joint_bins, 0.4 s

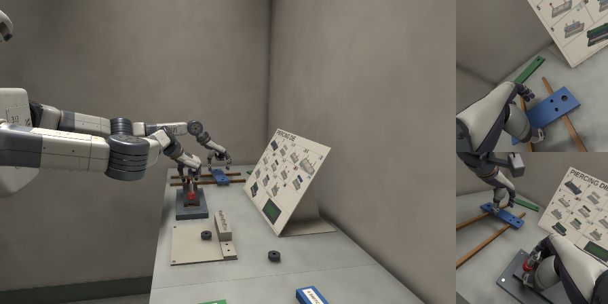R joints 78 0 -87 73 43 -65 86, 618 171 860, 1 29 -96, 100 2 1, 21, tips 15 22 124, 15 72 126, 6 44 74, -10 40 66, -21 39 60. L joints 71 30 -54 39 61 -54 -2, 789 350 843, 2 -1 -100, -100 9 -2, 70, tips 15 -4 125, 24 -89 126, 7 -89 126, -10 -40 66, -22 -39 59. Torso joints 621. Base. Camera 431 -903 1209, 30 93 -22, 95 -31 0

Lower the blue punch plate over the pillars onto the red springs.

128 128 128 128 128 128 128 55 128 128 128 128 128 128 128 128 128 128 128 128 128 128 128 128 126 129 123 129 130 125 186 128 128 128 128 128 128 128 128 128 128 128 128 128 128 128 128 128 128 128
